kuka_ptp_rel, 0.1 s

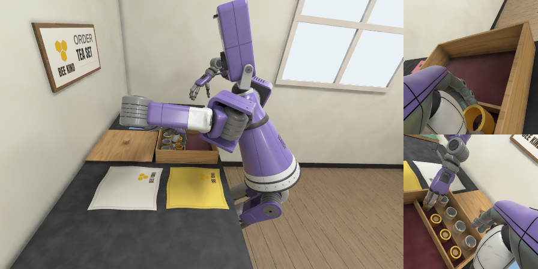R joints 41 86 12 127 114 -76 -17, 365 -260 283, 0 0 -100, 53 85 0, 96, tips 15 -12 123, 21 106 124, 4 106 125, -13 107 122. L joints -51 143 57 119 115 -32 -48, 361 19 78, 0 0 -100, 28 96 0, 37, tips 16 -20 124, 24 -72 125, 6 -73 125, -10 -44 55. Torso joints 409. Base. Camera -37 785 648, 29 -82 -49, -92 -38 10

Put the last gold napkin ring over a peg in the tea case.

L: PTP_REL {A1 -0.24, A2 0.10, A3 -0.12, A4 -0.14, A5 -0.15, A6 0.18, A7 -0.07}
L: GRIP(22.3)
